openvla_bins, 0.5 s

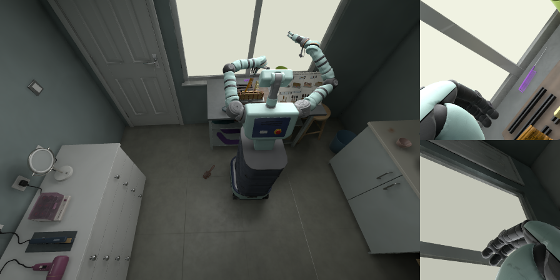R 606 -778 1309, -8 -68 73, -88 -30 -38, 35, tips 12 15 104, 18 63 106, 3 63 106. L 386 -589 1549, -12 53 84, 3 84 -53, 30, tips 13 -18 104, 18 -61 105, 3 -61 106. Base. Camera 1996, -4 -57 -82

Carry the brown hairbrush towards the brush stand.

128 128 128 128 128 128 111 128 128 128 128 128 128 128 128 128 127 132 135 128 126 129 94 128 128 128 128 128 128 128 128 128 128 128 128
